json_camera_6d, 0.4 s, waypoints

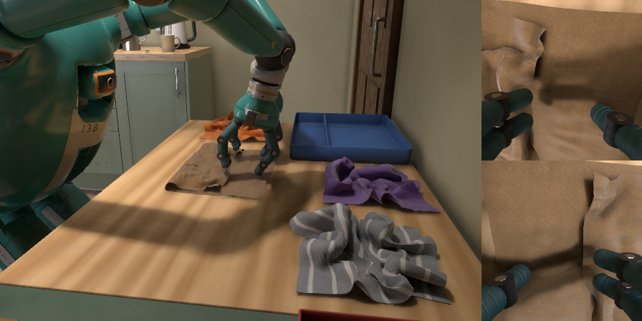R 5 7 852, -24 90 35, -96 -28 6, 53, tips 0 -35 145, 12 34 146, -12 34 147. L 24 -33 964, -25 90 36, 96 29 -7, 48, tips 0 33 145, 12 -32 147, -12 -32 147. Base. Camera 318, -1 -95 -32
{"right": {"position": [0.005, 0.007, 0.852], "rotation": [-0.159, 0.323, -0.933, -0.957, -0.282, 0.065], "gripper": 0.053, "thumb": [0.000, -0.035, 0.145], "index": [0.012, 0.034, 0.146], "middle": [-0.012, 0.034, 0.147]}, "left": {"position": [0.024, -0.033, 0.964], "rotation": [0.162, -0.325, 0.932, 0.955, 0.288, -0.066], "gripper": 0.048, "thumb": [0.000, 0.033, 0.145], "index": [0.012, -0.032, 0.147], "middle": [-0.012, -0.032, 0.147]}, "base": [0.000, 0.000, 0.000]}

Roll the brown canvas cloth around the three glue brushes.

{"right": {"position": [0.008, 0.011, 0.846], "rotation": [-0.158, 0.327, -0.932, -0.963, -0.259, 0.073], "gripper": 0.039, "thumb": [0.000, -0.027, 0.144], "index": [0.012, 0.028, 0.145], "middle": [-0.012, 0.027, 0.145]}, "left": {"position": [0.029, -0.034, 0.971], "rotation": [0.162, -0.329, 0.930, 0.961, 0.267, -0.073], "gripper": 0.028, "thumb": [0.000, 0.019, 0.142], "index": [0.012, -0.020, 0.145], "middle": [-0.012, -0.020, 0.145]}, "base": [0.000, 0.000, 0.000]}
